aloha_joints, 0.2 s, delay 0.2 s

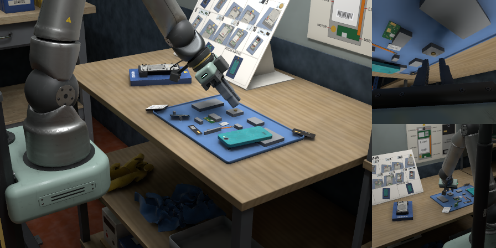R joints -13 12 -12 136 -87 26 -55, 482 -92 43, 47 -46 -75, 70 71 0, 19. Torso joints 382. Camera -277 -1045 531, 49 76 -42, 84 -54 0
[-0.226, 0.212, -0.208, 2.373, -1.510, 0.457, -0.953, 0.17, 0.382]

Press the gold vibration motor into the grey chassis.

[-0.225, 0.230, -0.211, 2.375, -1.548, 0.452, -0.907, 0.17, 0.382]
